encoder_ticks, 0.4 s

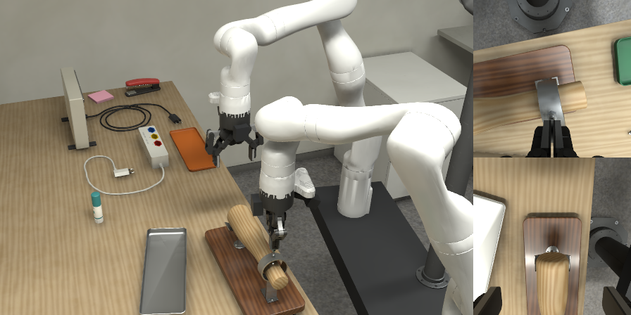R joints 7 19 -22 80 7 82 -108, 466 -165 1072, 0 -1 -100, -98 -19 0, 85. L joints 0 27 -52 89 22 75 126, 416 85 1010, 0 0 -100, 2 100 0, 2. Camera 686 1100 1886, -15 -83 -53, -99 17 1
2127,2267,1799,2959,2132,2984,820,85,2052,2360,1457,3062,2298,2896,3480,2

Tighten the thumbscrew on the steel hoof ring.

2127,2267,1799,2959,2132,2984,820,85,2040,2370,1432,3060,2314,2902,3568,25
